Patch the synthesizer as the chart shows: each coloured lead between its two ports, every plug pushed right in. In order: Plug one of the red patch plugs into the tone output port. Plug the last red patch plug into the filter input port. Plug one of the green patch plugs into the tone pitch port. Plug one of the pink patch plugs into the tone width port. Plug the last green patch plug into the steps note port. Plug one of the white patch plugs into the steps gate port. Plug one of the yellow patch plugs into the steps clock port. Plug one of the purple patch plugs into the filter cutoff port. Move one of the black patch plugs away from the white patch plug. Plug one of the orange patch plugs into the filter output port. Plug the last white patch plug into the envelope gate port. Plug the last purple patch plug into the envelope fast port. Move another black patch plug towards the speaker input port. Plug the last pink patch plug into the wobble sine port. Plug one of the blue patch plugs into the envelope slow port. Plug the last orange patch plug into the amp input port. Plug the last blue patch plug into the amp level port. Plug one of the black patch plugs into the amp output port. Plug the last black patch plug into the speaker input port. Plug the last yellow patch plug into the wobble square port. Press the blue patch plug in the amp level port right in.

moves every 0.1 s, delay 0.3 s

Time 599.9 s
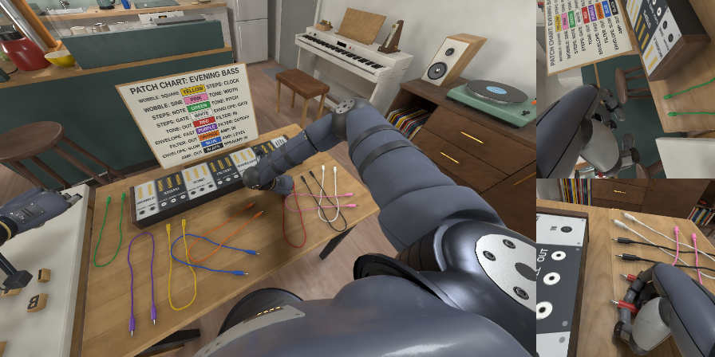C550 R509649365498591540600500505000t518535605i519556607m507544571r490540564l479539558e544555341 L354606313440564547438500421010t518471606i518435607m506457574r490460566l478461560e361553196

R501492500m500500497r500500497l500500498
R500497500m500500497l500500498
Rm500500497r500501497l500501498
hold
Rm500501498l500501498
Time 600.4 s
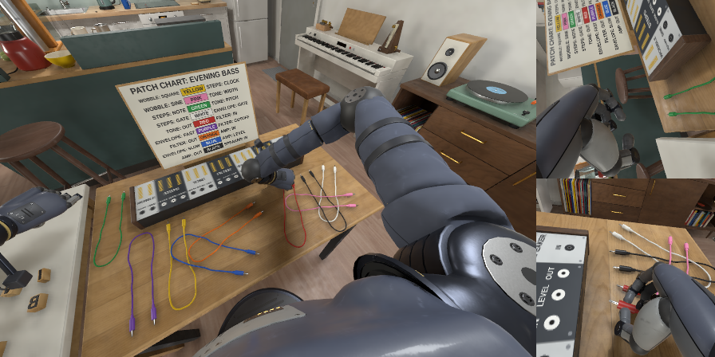C550 R509641365498591540600500505000t518535606i519556607m506544567r490540559l479540554e546551342 L354605314440564547438500421010t518471606i518435607m506457574r490460566l478461560e361553196

R499499500497504500500
R497496500493509500500m500501498r499501499l500501499
R494494499489515501500
R492492498486519502500
R488491497484522503500r500502499
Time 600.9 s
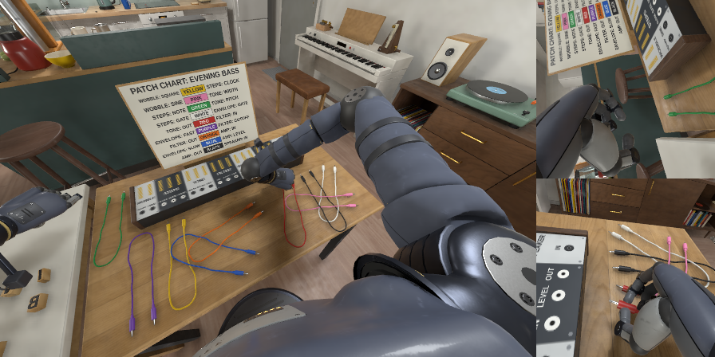C550 R509641365500593537600500501000t518535606i519556607m506545563r490541557l478541552e545551342 L354605314440564547438500421010t518471606i518435607m506457574r490460566l478461560e361553196

R485492497484523504500t502509495i502491495
R483492496484523506500t502511494i502489494
R480492495485523508500t502513493i503488493
R478493495486523509500t502515492i503487492
R477492494486523510500t502516491i503485491
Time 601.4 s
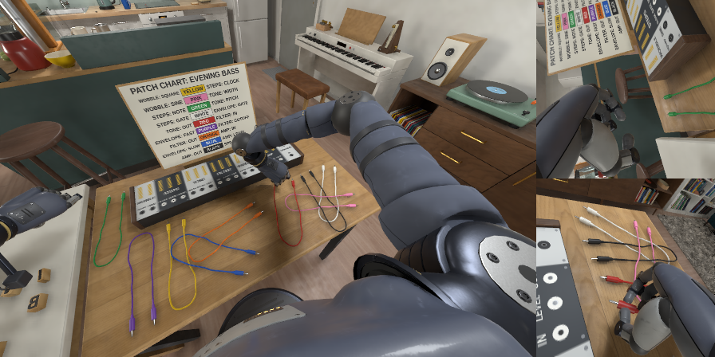C550 R503637362504599510593500462000t518535606i519556607m506545562r490543556l478542551e541555341 L354605314440564547438500421010t518471606i518435607m506457574r490460566l478461560e361553196

R475492493487523511500t502517490i504484490
R474493493488524512500t502518490
R472494493490524513500
R472494494491523514500
R471494494492523516500
